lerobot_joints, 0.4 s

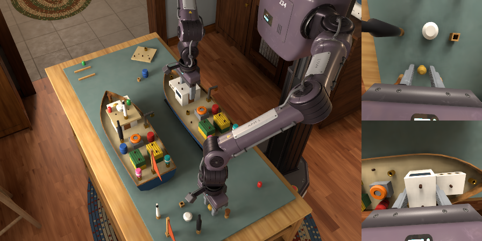R joints 101 18 -115 99 -67 7 -17, 448 -48 121, 0 0 -100, 13 -99 0, 58. L joints 89 45 -124 63 -58 14 -60, 550 406 24, 0 0 -100, 13 -99 0, 36. Torso joints 823. Base. Camera 853 929 1135, -24 -62 -75, -93 37 -1
{"right_j1.pos": 101.0, "right_j2.pos": 18.0, "right_j3.pos": -115.1, "right_j4.pos": 99.3, "right_j5.pos": -67.0, "right_j6.pos": 6.6, "right_j7.pos": -17.2, "right_grip.pos": 52, "left_j1.pos": 88.6, "left_j2.pos": 45.1, "left_j3.pos": -123.8, "left_j4.pos": 62.8, "left_j5.pos": -57.7, "left_j6.pos": 14.1, "left_j7.pos": -60.4, "left_grip.pos": 33, "t1.pos": 823.3, "forward.pos": 0.0, "left.pos": 0.0, "turn_left.pos": 0.0}

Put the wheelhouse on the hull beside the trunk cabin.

{"right_j1.pos": 100.9, "right_j2.pos": 18.0, "right_j3.pos": -115.2, "right_j4.pos": 99.3, "right_j5.pos": -67.0, "right_j6.pos": 6.6, "right_j7.pos": -17.2, "right_grip.pos": 62, "left_j1.pos": 88.6, "left_j2.pos": 45.1, "left_j3.pos": -123.8, "left_j4.pos": 62.8, "left_j5.pos": -57.8, "left_j6.pos": 14.1, "left_j7.pos": -60.4, "left_grip.pos": 12, "t1.pos": 823.2, "forward.pos": 0.1, "left.pos": 0.1, "turn_left.pos": 0.0}
